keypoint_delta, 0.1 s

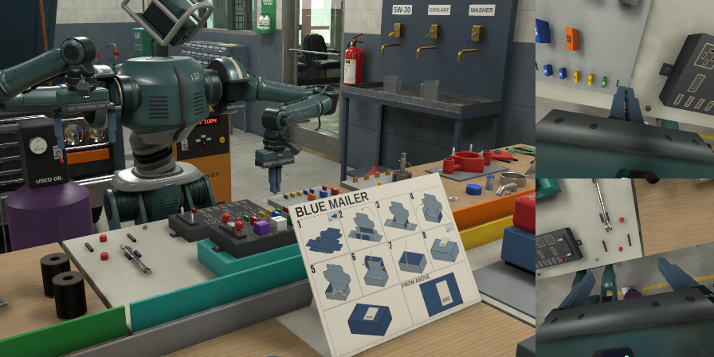R -431 306 1320, 0 100 -1, -84 0 -54, 110. L 20 522 1620, 1 100 0, -84 0 -54, 4. Base. Camera 1431, 0 29 96, 100 0 0

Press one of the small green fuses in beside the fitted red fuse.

R500501500 L464488476504500503497500498 B500500500
